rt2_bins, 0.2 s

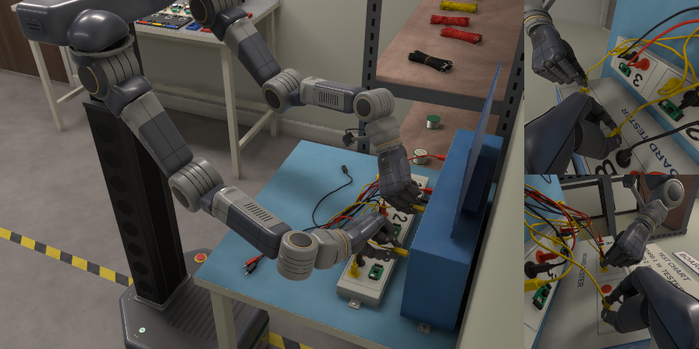R 704 -181 136, 71 33 -61, -5 90 43, 0, tips 16 36 125, 16 58 126, 7 45 63, -10 42 56, -22 41 51. L 708 -35 138, 64 22 -73, -2 96 26, 1, tips 16 -36 124, 16 -58 125, 7 -46 62, -10 -43 56, -22 -42 51. Base. Camera 850 -964 896, -39 70 -59, 89 45 -5

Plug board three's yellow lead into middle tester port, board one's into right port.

0 128 128 128 128 128 128 255 128 130 127 129 127 128 128 128 128 128 128 128 128 128 128 128 128 128 128 128 128 255 128 127 127 128 128 128 128 129 129 128 128 128 128 128 128 128 128 128
